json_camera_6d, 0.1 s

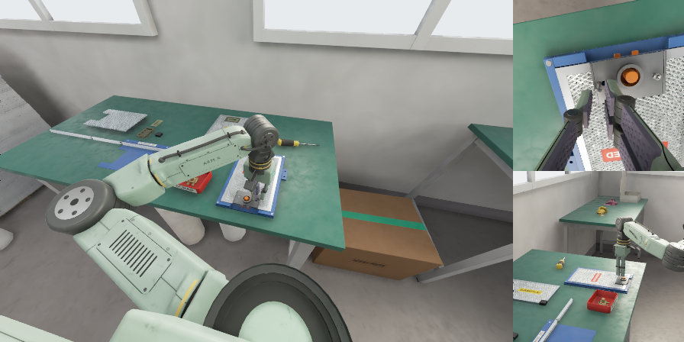R 10 78 589, 0 69 73, -92 -29 27, 15. Base. Head 13 47. Camera 530, 0 -68 -73
{"arm": {"position": [0.010, 0.078, 0.589], "rotation": [-0.398, 0.667, -0.630, -0.917, -0.289, 0.273], "gripper": 0.015}, "base": [0.000, 0.000, 0.000], "head": [0.231, 0.818]}

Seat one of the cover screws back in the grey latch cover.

{"arm": {"position": [0.010, 0.082, 0.593], "rotation": [-0.398, 0.667, -0.630, -0.918, -0.289, 0.273], "gripper": 0.015}, "base": [0.000, 0.000, 0.000], "head": [0.232, 0.818]}
